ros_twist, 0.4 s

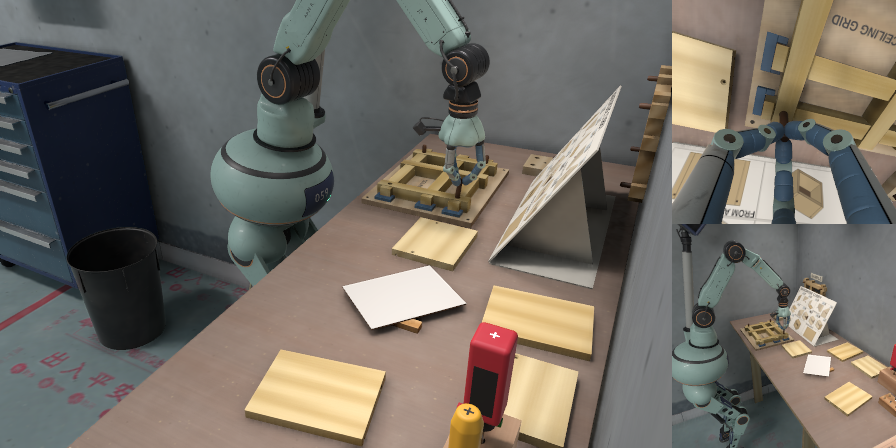R 438 -42 89, 2 4 -100, 25 97 4, 5, tips 0 -8 145, 8 5 146, -12 6 146. Base. Camera 774 -1178 620, -44 76 -48, 87 49 -2

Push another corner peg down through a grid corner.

twist: {linear: {x: -0.001, y: 0.001, z: -0.013}, angular: {x: 0.00, y: 0.00, z: 0.00}}
gripper: {position: 0.002}
thumb: {thumb_x: -0.001, thumb_y: 0.006, thumb_z: -0.005}
index: {index_x: -0.008, index_y: -0.004, index_z: -0.009}
middle: {middle_x: 0.008, middle_y: -0.007, middle_z: -0.009}
cmd_vel: {linear: {x: 0.000, y: 0.000}, angular: {z: 0.000}}
